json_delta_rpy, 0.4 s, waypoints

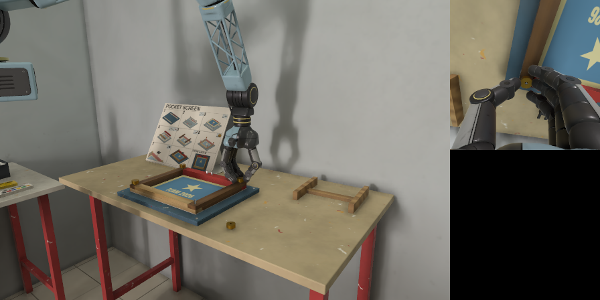R 752 -39 67, -2 2 -100, -55 83 2, 20, tips 0 -20 176, 30 14 177, 0 24 179, -30 14 177. Camera 169 -948 433, 48 84 -25, 86 -50 -2

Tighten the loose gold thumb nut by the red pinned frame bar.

{"arm": {"position": {"x": -2.6, "y": 0.1, "z": 0.8}, "rotation": {"roll": 0.0, "pitch": 0.0, "yaw": -50.1}, "grip": 0.04, "thumb": {"thumb_x": 0.0, "thumb_y": 4.3, "thumb_z": -2.1}, "index": {"index_x": 0.0, "index_y": 2.0, "index_z": 1.0}, "middle": {"middle_x": 0.0, "middle_y": -7.9, "middle_z": -3.0}, "ring": {"ring_x": 0.0, "ring_y": 2.1, "ring_z": 0.0}}}
